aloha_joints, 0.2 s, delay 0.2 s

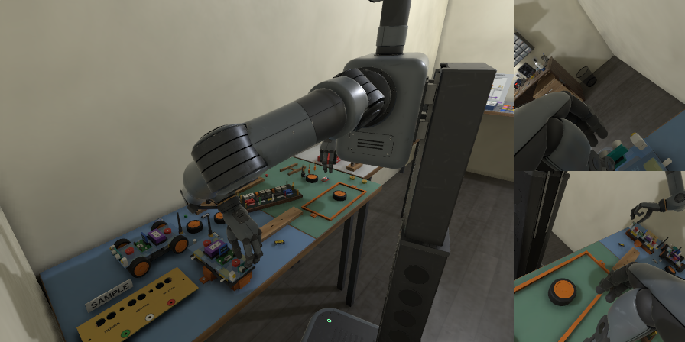R joints -38 57 13 127 93 -82 -79, 256 -351 114, -10 0 -100, 2 100 0, 81, tips 17 -3 124, 28 96 125, 6 94 125, -13 40 67. L joints 41 77 -75 104 -91 94 20, 300 318 102, -4 1 -100, 96 -26 -4, 24, tips 17 -26 124, 25 -67 124, 6 -67 124, -13 -40 66. Torso joints 789. Base. Camera -37 802 632, 46 -78 -42, -87 -49 -4
[0.719, 1.348, -1.314, 1.808, -1.585, 1.633, 0.356, 0.25, 0.017, -0.026, 0.124, 0.025, -0.067, 0.124, 0.006, -0.067, 0.124, -0.013, -0.040, 0.066, -0.658, 0.990, 0.231, 2.213, 1.629, -1.431, -1.372, 0.85, 0.017, -0.003, 0.124, 0.028, 0.096, 0.125, 0.006, 0.094, 0.125, -0.013, 0.040, 0.067, 0.789, 0.000, 0.000, 0.000]

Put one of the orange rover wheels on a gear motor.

[0.719, 1.348, -1.314, 1.808, -1.585, 1.633, 0.356, 0.25, 0.017, -0.026, 0.123, 0.025, -0.067, 0.124, 0.006, -0.067, 0.125, -0.013, -0.040, 0.066, -0.463, 1.068, -0.042, 2.187, 1.619, -1.557, -1.302, 0.82, 0.017, -0.001, 0.124, 0.028, 0.093, 0.125, 0.006, 0.093, 0.125, -0.013, 0.040, 0.067, 0.789, 0.000, 0.000, 0.000]
